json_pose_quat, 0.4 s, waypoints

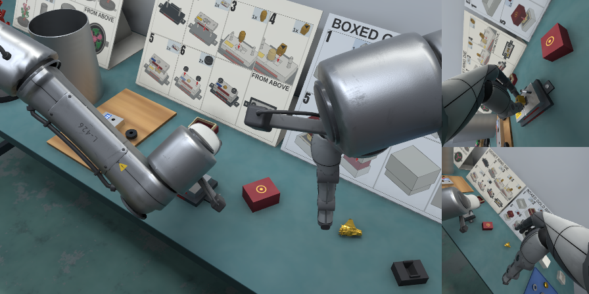R 384 -411 282, 0 0 -100, 100 0 0, 104, tips 9 -10 133, 25 112 135, 7 113 135, -11 113 131. L 558 -157 58, 21 48 -85, -96 27 -8, 6, tips 16 -35 134, 19 -65 135, 7 -48 68, -11 -46 60. Base. Camera -11 -396 688, 70 21 -69, 28 -96 -1
{"right": {"position": [0.384, -0.411, 0.282], "rotation": [0.002, -0.707, -0.707, 0.000], "gripper": 0.104, "thumb": [0.009, -0.010, 0.133], "index": [0.025, 0.112, 0.135], "middle": [0.007, 0.113, 0.135], "ring": [-0.011, 0.113, 0.131]}, "left": {"position": [0.558, -0.157, 0.058], "rotation": [0.238, -0.588, 0.761, 0.133], "gripper": 0.006, "thumb": [0.016, -0.035, 0.134], "index": [0.019, -0.065, 0.135], "middle": [0.007, -0.048, 0.068], "ring": [-0.011, -0.046, 0.060]}, "base": [0.000, 0.000, 0.000]}

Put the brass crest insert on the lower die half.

{"right": {"position": [0.384, -0.410, 0.282], "rotation": [0.001, -0.707, -0.707, 0.000]}, "left": {"position": [0.559, -0.156, 0.053], "gripper": 0.000, "thumb": [0.023, -0.056, 0.127], "index": [0.021, -0.045, 0.127]}, "base": [0.000, -0.001, 0.000]}
